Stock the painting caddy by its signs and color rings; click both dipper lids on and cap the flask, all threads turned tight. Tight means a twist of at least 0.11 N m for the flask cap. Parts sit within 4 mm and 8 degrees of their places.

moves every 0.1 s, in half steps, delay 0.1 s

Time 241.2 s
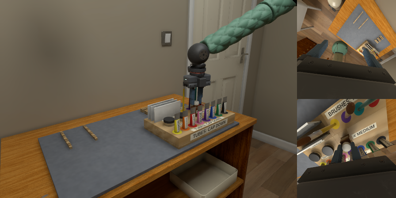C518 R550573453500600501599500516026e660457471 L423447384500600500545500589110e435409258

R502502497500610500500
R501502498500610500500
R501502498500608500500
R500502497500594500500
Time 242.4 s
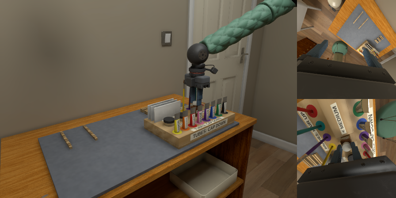C518 R550573453501600500550500414036e660458471 L423447384500600500545500589110e435409258

R501494498500450500500
R502494497502422501500
R501496496502400501500e486500505
R502496497500390500500
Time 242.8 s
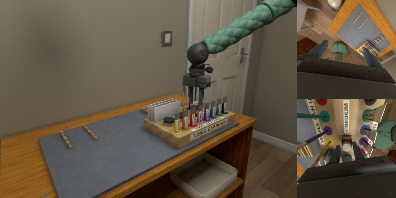C518 R550573453500600501586500449036e660457471 L423447384500600500545500589110e435409257

R500496497500388500500
R501498498500390500500
R501498498500386500500
R501498498500388500500
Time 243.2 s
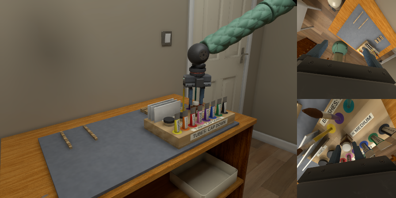C518 R550573453500600501596500527036e660457471 L423447384500600500545500589110e435409258

R501496496500388500500
R501496496500388500500
R501496496500388500500e484500505
R501496498502390501500
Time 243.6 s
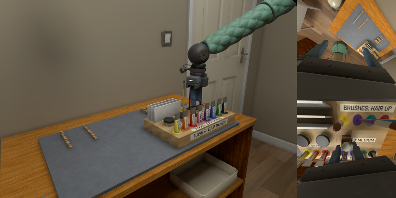C518 R550573453499600500548500588036e660457471 L423447384500600500545500589110e435409257

R498496499502390501500
R502498497501388498500
R501496496501388498500
R502496497500388500500
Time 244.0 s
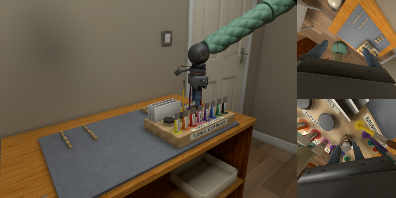C518 R550573453499600500470500595036e660456471 L423447384500600500545500589110e435409258

R502498497500388500500
R502498497500390500500
R500496497500388500500
R501496498500388500500e484502505
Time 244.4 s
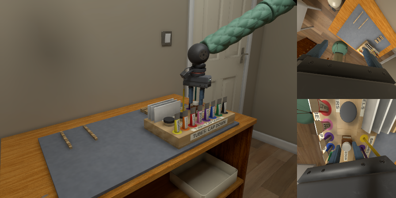C518 R550573453500600499411500545036e660456471 L423447384500600500545500589110e435409257

R501496498500388500500
R501496498500388500500
R502498497500390500500
R501498498502406501500
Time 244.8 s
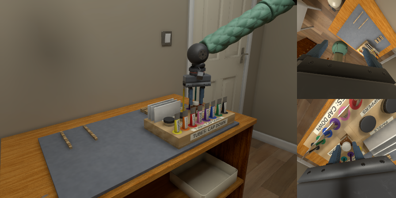C518 R550573453501600499405500467036e659456472 L423447384500600500545500589110e435409257

R501496498502430501500
R502496497500460500500
hold
hold
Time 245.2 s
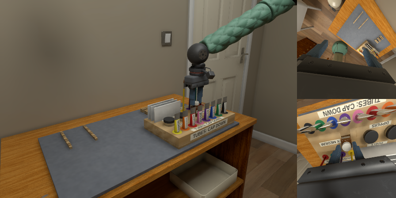C518 R550573453501600499421500439036e659456472 L423447384500600500545500589110e435409257

hold
R500496497500500500464
hold
hold
hold
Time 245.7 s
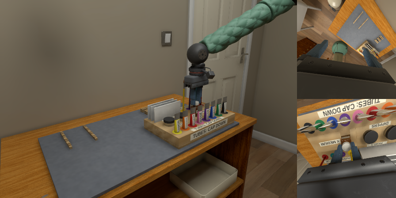C518 R550573453501600499421500439026e659456472 L423447384500600500545500589110e435409257

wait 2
R501498498502514501500
R501498498500538500500
R502498497500566500500
R501498498501590498500
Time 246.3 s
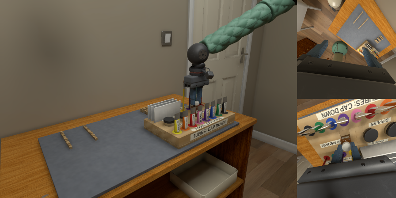C518 R550573453500600498412500453026e660456472 L423447384500600500545500589110e435409257

R501498498501604498500e484502505
R501498498500608500500
R501498498500610500500
R501498496501612498500
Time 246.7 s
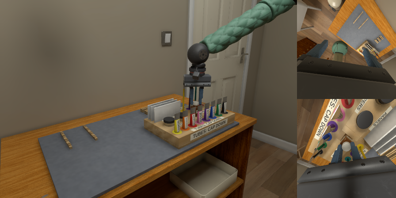C518 R550573453500600499403500525026e660456472 L423447384500600500545500589110e435409258

R500498497501612498500
R501498498500612500500
R501498498500610500500
R501498498502612501500
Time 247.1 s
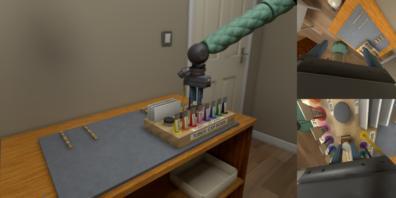C518 R550573453499600499450500587026e660456471 L423447384500600500545500589110e435409258

R500498497502612501500
R500498497500610500500e484504505
R500498497500610500500
R500498497500612500500
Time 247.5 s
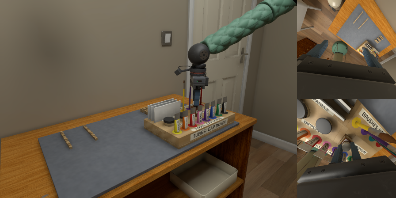C518 R550573453499600500528500596026e660456472 L423447384500600500545500589110e435409258

R501498498502610501500
R501498498502610501500
R501498498502612501500
R501498498500610500500
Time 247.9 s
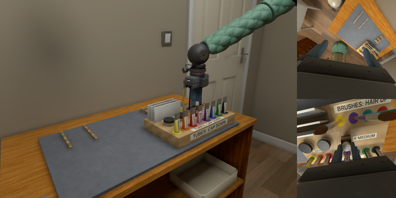C518 R550573453500600501588500547026e660457471 L423447384500600500545500589110e435409258

R501498498502610501500
R501498498502612501500
R501498498502604501500e485506504
R500498497500584500500
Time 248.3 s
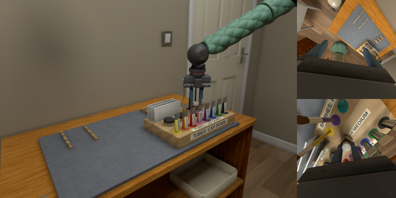C518 R550573453501600501596500472027e660458471 L423447384500600500545500589110e435409258

R500498497500556500500
hold
R501498496502508501500
hold
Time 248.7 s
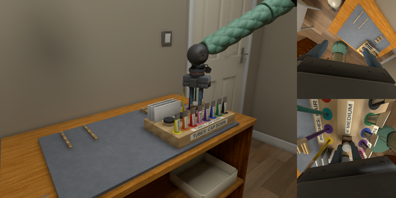C518 R550573453501600501582500443026e659458471 L423447384500600500545500589110e435409258

hold
hold
R500498497499520502500
R500498497499540502500
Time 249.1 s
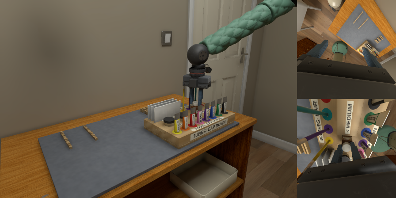C518 R550573453501600501579500438026e659458471 L423447384500600500545500589110e435409258

R501498498500548500500
R500498497500546500500
R500498497500532500500
hold
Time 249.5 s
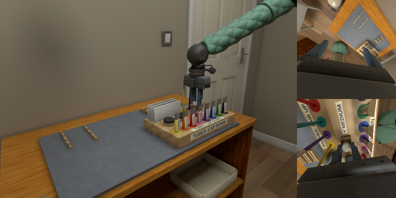C518 R550573453501600500558499418027e659458471 L423447384500600500545500589110e435409258

hold
hold
R501496498502500501510
hold
hold
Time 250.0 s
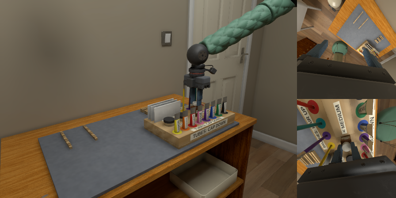C518 R550573453501600501557500418036e660458471 L423447384500600500545500589110e435409258

R502498497500502500500
hold
hold
R500496497
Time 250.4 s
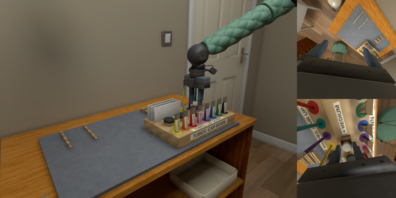C518 R550573453501600500556500417036e660458471 L423447384500600500545500589110e435409257

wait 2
R501476498500500500524
R502454497
R502434497
R501422496
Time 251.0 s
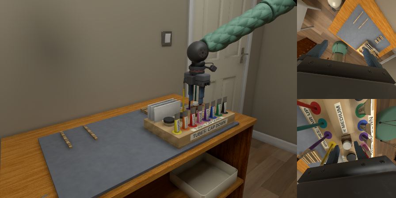C518 R550569454501600500556500417056e661456471 L423447384500600500545500589110e435409258

R500410497
R501404496
R500410497
R501426498
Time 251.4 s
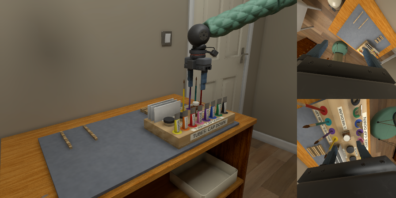C518 R550549453501600501557500418060e668450469 L423447384500600500545500589110e435409257

R500442497
R502456497
R501474498
hold
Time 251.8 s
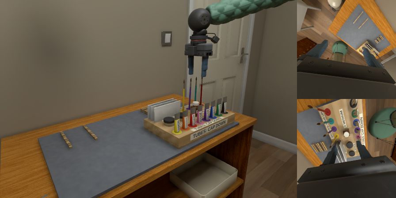C518 R550539453501600500557500417060e670448468 L423447384500600500545500589110e435409258

hold
hold
hold
R501496496
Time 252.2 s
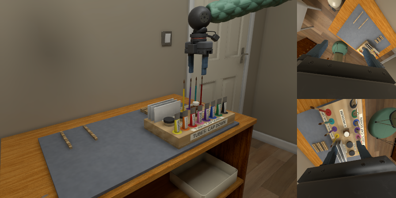C518 R550539453501600500556500417060e670448468 L423447384500600500545500589110e435409258

hold
hold
R502498497
hold
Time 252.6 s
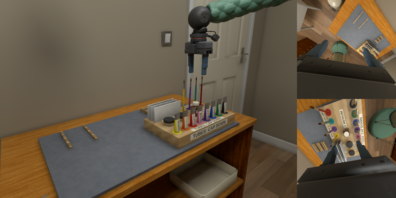C518 R550538453501600500556500417060e670448468 L423447384500600500545500589110e435409258

hold
hold
hold
hold
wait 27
done
